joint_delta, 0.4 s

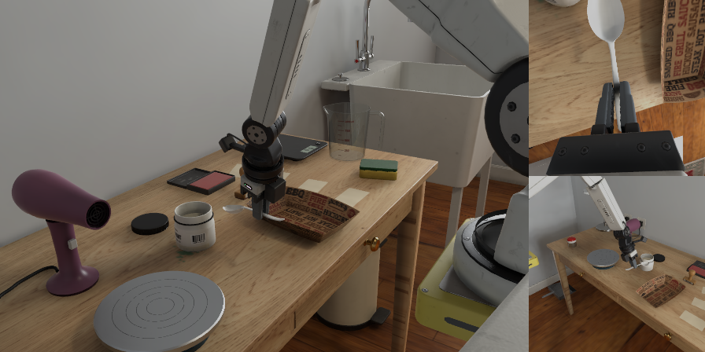R joints 24 52 101 -36 11 17, 568 -224 103, 24 -23 -94, -14 -97 20, 7. Camera 87 416 501, 55 -75 -38, -81 -58 -3

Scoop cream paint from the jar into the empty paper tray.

R486487385724727374497
